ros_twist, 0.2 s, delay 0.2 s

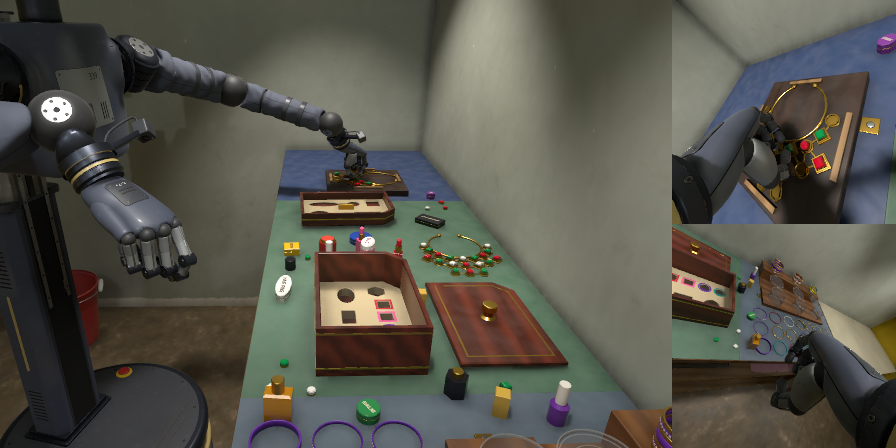R 478 -364 982, 5 -2 -100, 96 -26 5, 16, tips 17 25 106, 17 68 108, 6 44 74, -10 40 66, -21 39 60. L 549 656 815, 3 4 -100, -46 -89 -5, 5, tips 18 -32 106, 18 -61 108, 7 -43 74, -10 -40 66, -21 -39 60. Base. Camera 803 -834 1290, -19 90 -39, 98 22 2

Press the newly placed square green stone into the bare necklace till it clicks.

right_twist: {linear: {x: 0.000, y: 0.000, z: 0.000}, angular: {x: 0.00, y: 0.00, z: 0.00}}
right_gripper: {position: 0.016}
right_thumb: {thumb_x: 0.000, thumb_y: 0.000, thumb_z: 0.000}
right_index: {index_x: 0.000, index_y: 0.000, index_z: 0.000}
right_middle: {middle_x: 0.000, middle_y: 0.000, middle_z: 0.000}
right_ring: {ring_x: 0.000, ring_y: 0.000, ring_z: 0.000}
right_little: {little_x: 0.000, little_y: 0.000, little_z: 0.000}
left_twist: {linear: {x: 0.001, y: -0.001, z: -0.006}, angular: {x: 0.00, y: 0.00, z: 0.00}}
left_gripper: {position: 0.000}
left_thumb: {thumb_x: 0.000, thumb_y: -0.008, thumb_z: 0.000}
left_index: {index_x: 0.005, index_y: 0.014, index_z: 0.001}
left_middle: {middle_x: 0.000, middle_y: 0.000, middle_z: 0.000}
left_ring: {ring_x: 0.000, ring_y: 0.000, ring_z: 0.000}
left_little: {little_x: 0.000, little_y: 0.000, little_z: 0.000}
cmd_vel: {linear: {x: 0.000, y: 0.000}, angular: {z: 0.00}}
